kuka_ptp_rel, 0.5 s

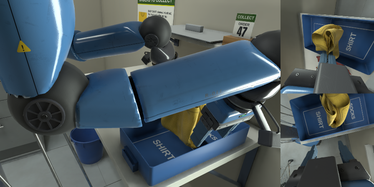R joints 16 -5 109 23 -108 -97, 396 -222 975, 2 38 -92, 100 -6 0, 68. L joints -49 4 100 -20 -86 -46, 428 -69 986, 45 0 -89, -89 6 -45, 7. Torso joints 843. Base. Camera 80 -466 1257, 42 79 -44, 88 -47 1

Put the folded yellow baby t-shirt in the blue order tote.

R: PTP_REL {A1 -0.20, A2 1.94, A3 -1.73, A4 -0.56, A5 -1.54, A6 -2.52}
L: PTP_REL {A1 -1.23, A2 -1.42, A3 -1.64, A4 -2.89, A5 4.58, A6 1.71}
L: GRIP(4.7)
